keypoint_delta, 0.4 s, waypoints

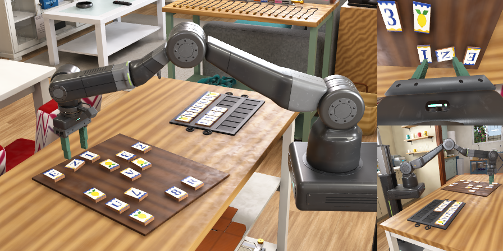R -355 778 1471, 0 100 0, -52 0 -85, 63. Camera 834, -1 43 90, 100 2 0

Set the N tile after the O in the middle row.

R485514488491501503509500494
